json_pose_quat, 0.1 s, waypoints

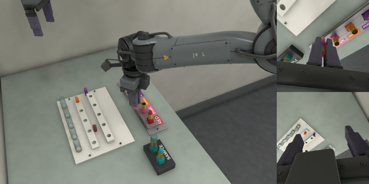R 534 22 264, 0 0 -100, 0 -100 0, 94. L 191 207 102, 0 0 -100, -32 -95 0, 11. Base. Camera 108 760 668, 9 -72 -69, -99 -11 -1
{"right": {"position": [0.534, 0.022, 0.264], "rotation": [0.000, 1.000, 0.000, 0.000], "gripper": 0.094}, "left": {"position": [0.191, 0.207, 0.102], "rotation": [0.001, -0.987, 0.163, -0.001], "gripper": 0.011}, "base": [0.000, 0.000, 0.000]}

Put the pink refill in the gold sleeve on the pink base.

{"left": {"position": [0.169, 0.178, 0.100], "rotation": [-0.002, -0.937, 0.348, -0.004], "gripper": 0.008}, "base": [0.000, 0.000, 0.001]}
